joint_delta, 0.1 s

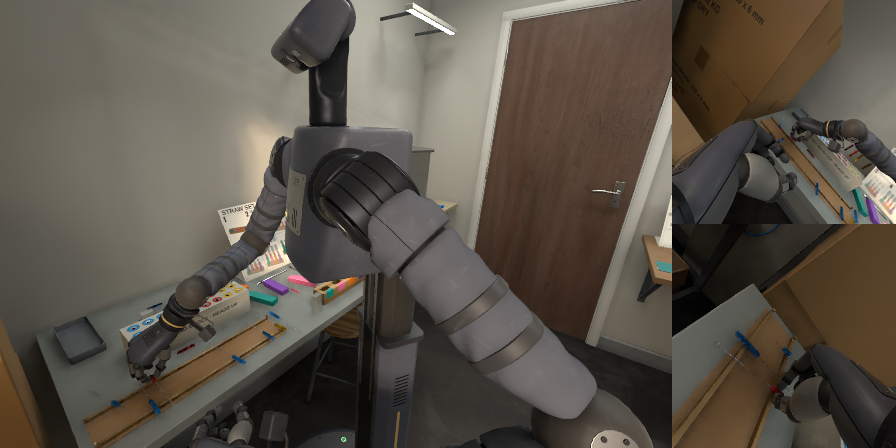R joints 17 31 -57 110 -2 -68 30, 449 -108 31, 14 -26 -96, 88 48 0, 0, tips 15 37 124, 16 57 126, 6 44 72, -10 40 64, -21 40 58. L joints -40 45 -1 117 127 -40 -21, 280 162 151, -17 -96 -24, -99 16 5, 6, tips 15 -32 125, 15 -62 125, 7 -44 74, -10 -40 66, -21 -39 59. Torso joints 801. Base. Camera 253 577 603, -34 -88 -32, -94 35 1

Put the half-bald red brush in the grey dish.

R508504507527514473492500t500502499i500498499m500500501r500500500l500500500 L500500500500500500500501t500500500i500500500m500500499r500500500l500500500 B500500500
